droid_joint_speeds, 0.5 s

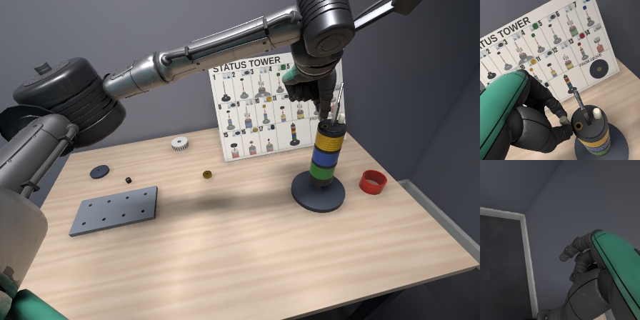R joints 98 64 -53 49 78 -80 -20, 589 -593 1055, 0 0 -100, 100 1 0, 49, tips 15 3 125, 15 90 126, 6 43 74, -10 40 66, -22 39 59. L joints 100 35 -76 105 54 -94 101, 580 69 1019, 15 -25 -96, -85 -52 0, 0, tips 15 -36 125, 16 -58 125, 7 -44 65, -10 -41 58, -22 -41 52. Torso joints 201. Base. Head 25 33. Camera 159 37 1255, 66 35 -67, 41 -91 -7

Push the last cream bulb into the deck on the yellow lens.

[0.00, 0.00, 0.00, 0.00, 0.00, 0.00, 0.00, 0.49, 0.000, 0.000, 0.000, 0.000, 0.000, 0.000, 0.000, 0.000, 0.000, 0.000, 0.000, 0.000, 0.000, 0.000, 0.000, 0.00, -0.05, -0.03, -0.06, -0.02, 0.03, 0.02, 1.00, 0.000, 0.000, 0.000, 0.000, 0.000, 0.000, 0.000, 0.000, 0.000, 0.000, 0.000, 0.000, 0.000, 0.000, 0.000, 0.000, 0.000, 0.000, 0.000, 0.00, 0.00]
